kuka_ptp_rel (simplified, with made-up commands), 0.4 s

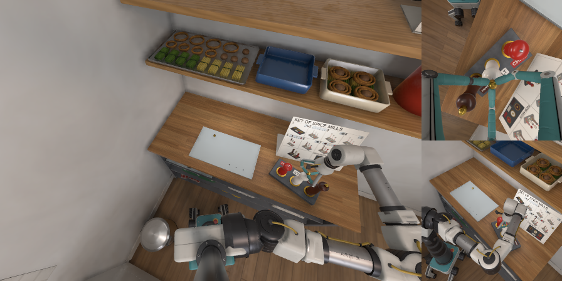R joints 69 117 -66 110 -80 89 -155, 255 -566 166, 0 -1 -100, 87 -50 0, 12, tips 0 -11 167, 12 7 167, -11 7 167. Torso joints 362. Base. Camera 66 -18 1009, 48 -4 -87, -10 -100 -1

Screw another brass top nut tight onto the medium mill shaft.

PTP_REL {A1 1.30, A2 -0.25, A3 -2.26, A4 0.14, A5 -0.98, A6 -0.80, A7 0.00}
GRIP(0.0)
SET_torso({t1 1.1})
